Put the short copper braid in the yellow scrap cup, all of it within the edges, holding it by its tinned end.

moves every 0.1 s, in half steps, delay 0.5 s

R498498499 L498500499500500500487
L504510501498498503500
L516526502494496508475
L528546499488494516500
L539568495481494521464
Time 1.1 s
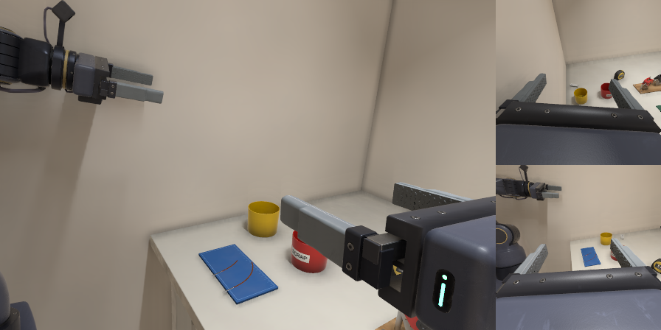C515 R526521310457510590590501543110e495474221 L461506397588517544541519411110e357479315

L544582489479494524500
L546592483479494524481
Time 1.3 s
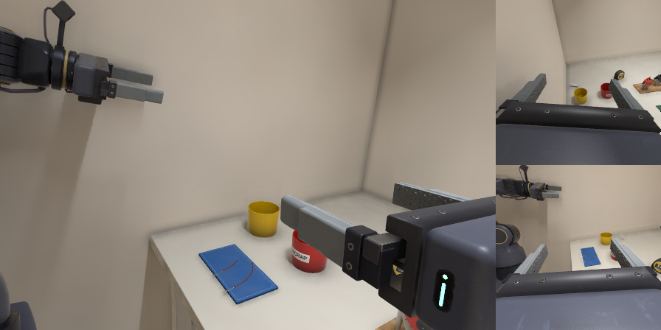C515 R526521310457510590590502543110e495474221 L462507397588518544541519411110e358479316

L544596479478494526500
L542600475476494524487
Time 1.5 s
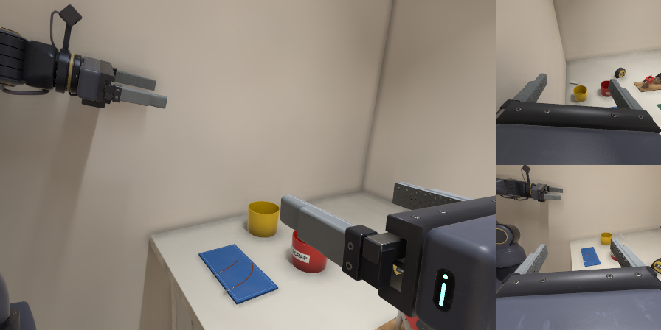C515 R525521310457510590590501543110e495474221 L465511397586524545542518411093e361476317

L539600472477494523500
L537600468480496520487e544490630
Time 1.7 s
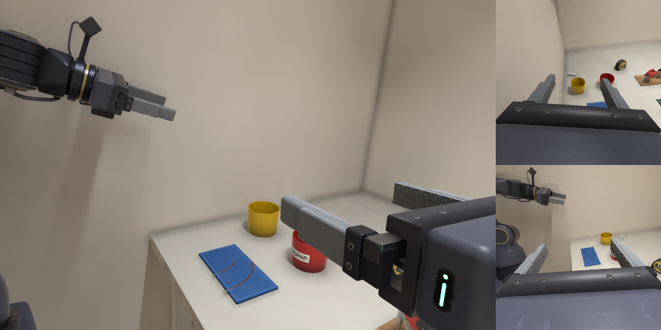C515 R526521310457510590590502543110e495474221 L469519396582535545542515411072e367471321

L534600469481496518500
L534600469481496518488
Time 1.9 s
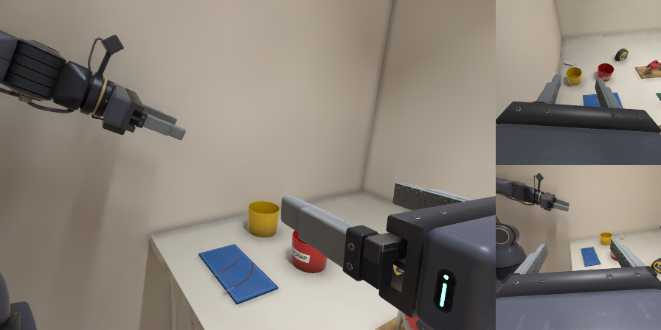C515 R526521310457510590590502543110e495474221 L474529394578546543543512411060e373467327

R498500499 L533600467484494518500
R498500499 L528598466486494515500
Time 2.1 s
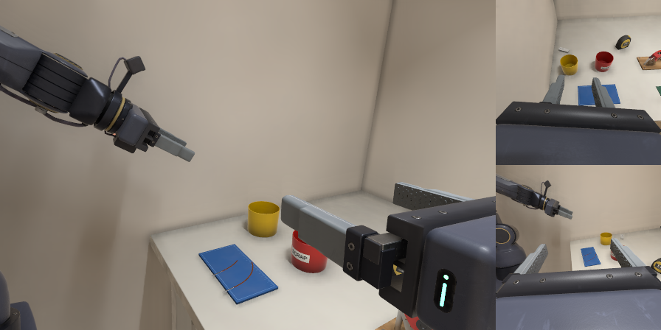C515 R526521310457510590590502543110e495474221 L479539391573555541544508411047e379464336

L524592468489494511500
L520586470491492508500
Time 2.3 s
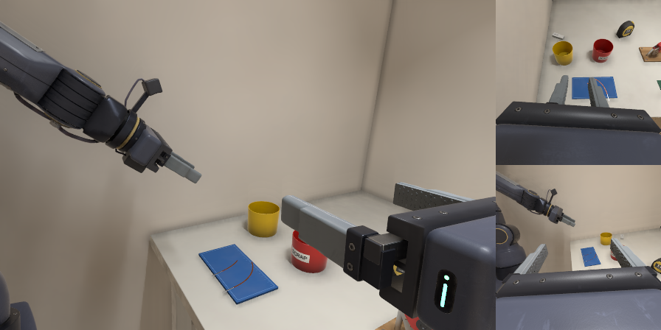C515 R526521310457510590590502543110e495474221 L482550388568563538545505411034e384463350

L517570475495494504500
L509552482498494503500
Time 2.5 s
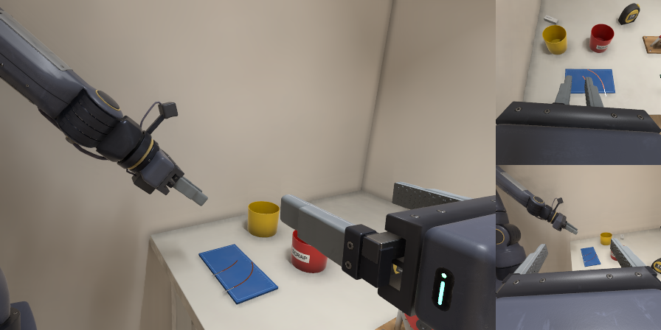C515 R526521310457510590590502543110e495474221 L486560385563569535547502412022e396462359

L503532490
L501512496
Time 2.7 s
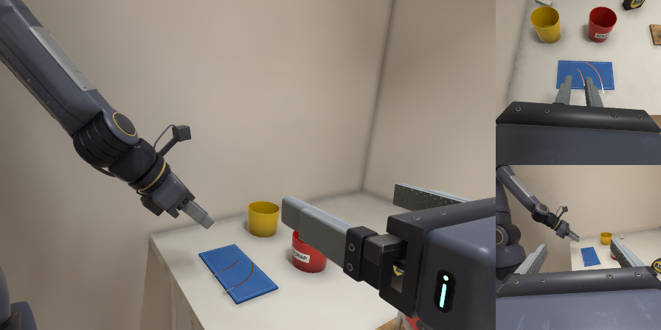C515 R526522310457510590590502543110e495474221 L489570382559574533548501413022e408463366

hold
hold
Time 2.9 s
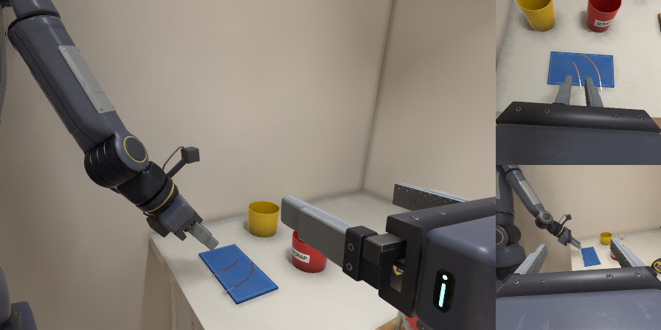C515 R526521310457510590590502543110e495474221 L491578379557575533551500414022e420466371

hold
hold
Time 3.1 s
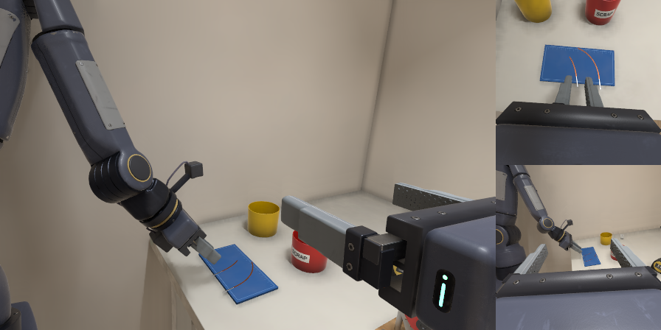C515 R526521310457510590590502543110e495474221 L492582378556576534552500415022e425468373

hold
L497498500
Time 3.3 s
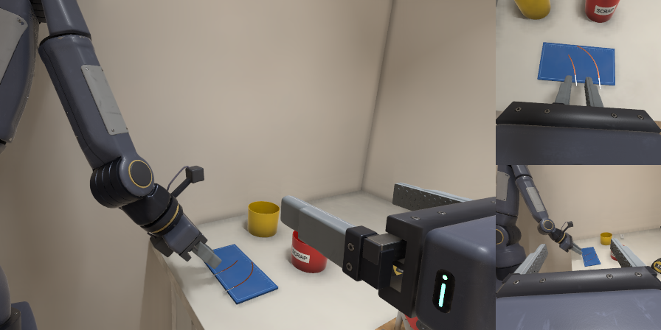C515 R526521310457510590590502543110e495474221 L492582378556576534552500415022e426469373

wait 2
L498500499500500500493
L502508501
L505518504
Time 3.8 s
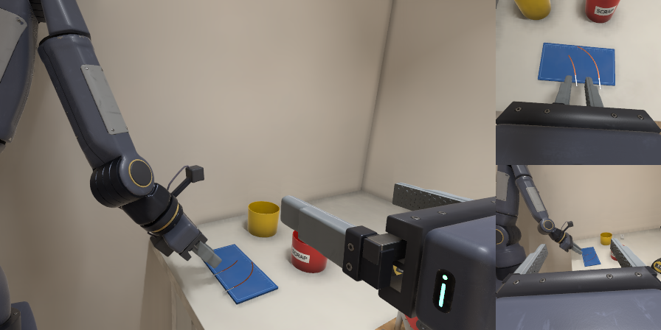C515 R526521310457510590590502543110e495474221 L492582378556576534552500415022e426468373

L504526505
L502528504
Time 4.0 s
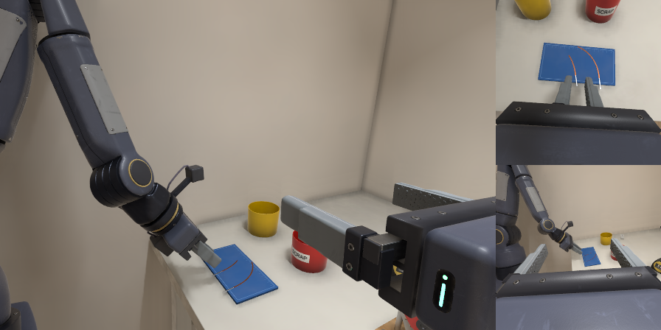C515 R526521310457510590590502543110e495474221 L492582378556576534552500415022e425468373

L500526503
L502522501
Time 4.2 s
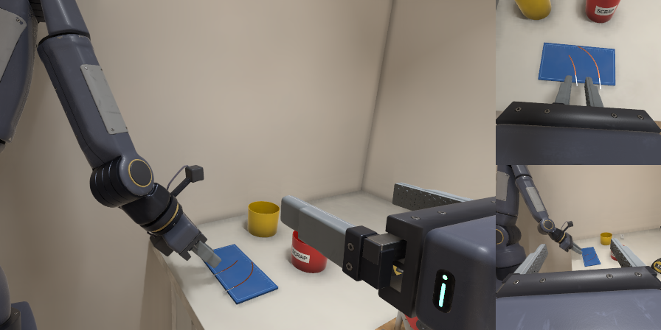C515 R526521310457510590590502543110e495474221 L492583378555576534552500415022e426469374

L500516500
L498510499
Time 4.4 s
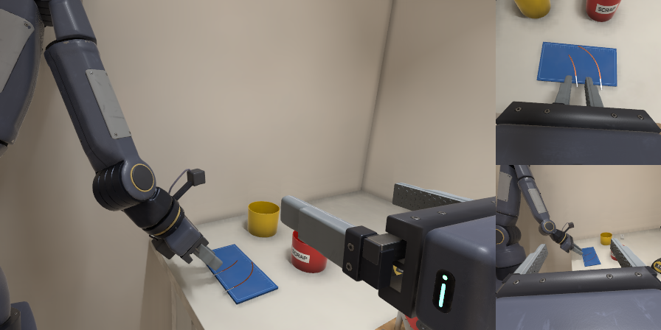C515 R526521310457510590590502543110e495474221 L492585379555576534552500415015e429471376

L498504499
hold
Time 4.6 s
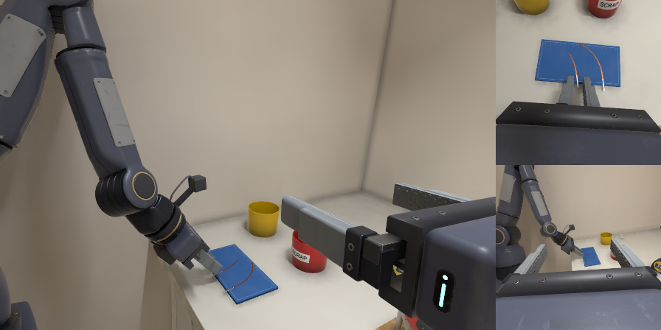C515 R526521310457510590590502543110e495474221 L493588379555576534552500415015e432473378

hold
L498498499500500500485
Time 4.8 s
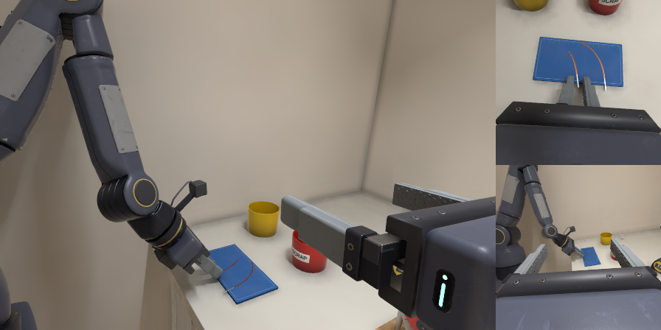C515 R526521310457510590590502543110e495474221 L493590379555576534552500415015e434475380

hold
hold
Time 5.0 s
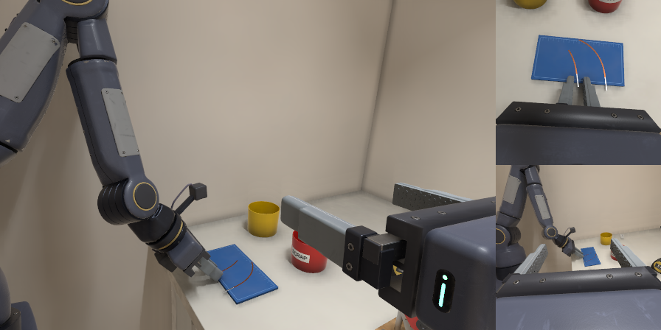C515 R526521310457510590590502543110e495474221 L493591379555576534552500415015e435475380

hold
hold
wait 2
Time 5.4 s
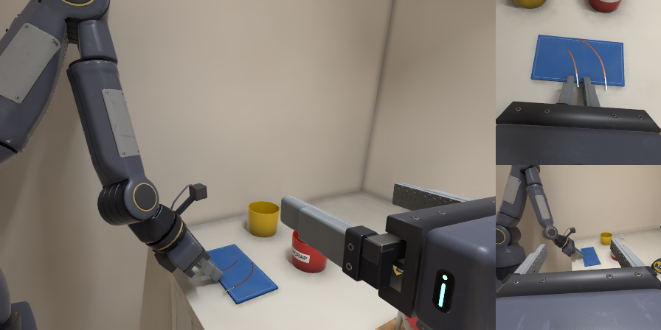C515 R526521310457510590590502543110e495474221 L493591379555576534552500415015e435475380

hold
L501480508507510501500
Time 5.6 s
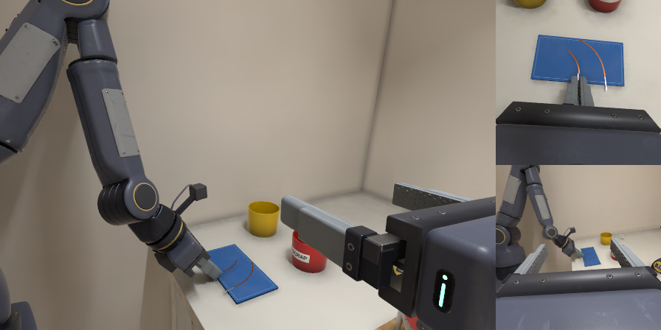C515 R526521310457510590590502543110e495474221 L493591379555576534552500415002e435475380

L507460521515522504500
L511446534522534507500
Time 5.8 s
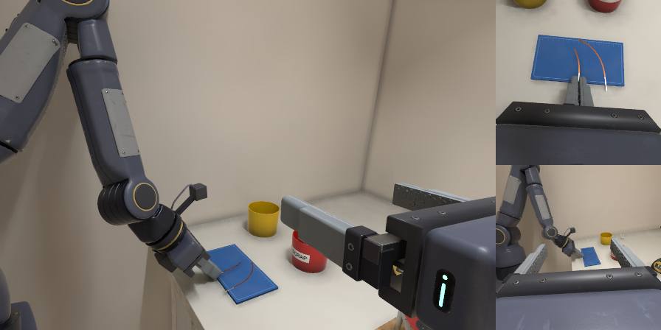C515 R526521310457510590590502543110e495474221 L493591379555576534552500415001e435475380

L515444542529542512500
L518448549532548514500
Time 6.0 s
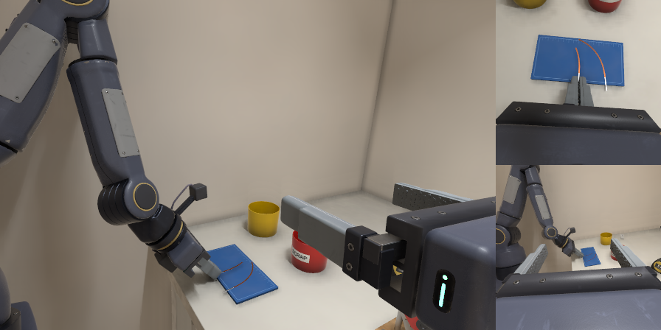C515 R526521310457510590590502543110e495474221 L493591379555576534552500415001e435475380

L522450553535552517500
L521456554537554518500
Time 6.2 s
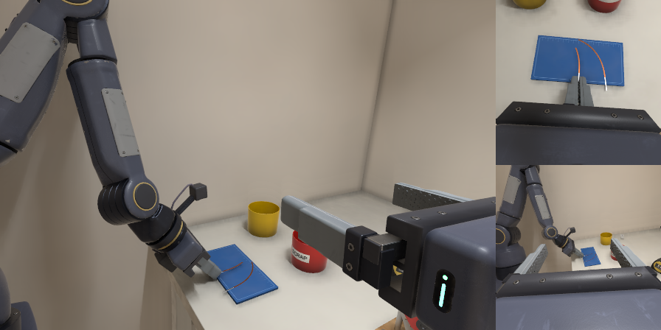C515 R526522310457510590590502543110e495474221 L493589380557575534548503412001e431473378

L521462554535552520500
L521468554537552521500
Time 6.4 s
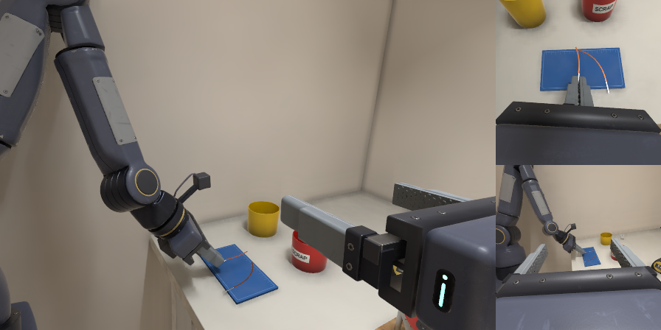C515 R526521310457510590590502543110e495474221 L495583384559574533536512408001e425469375

L522470553536550523500
L521472554537550524500
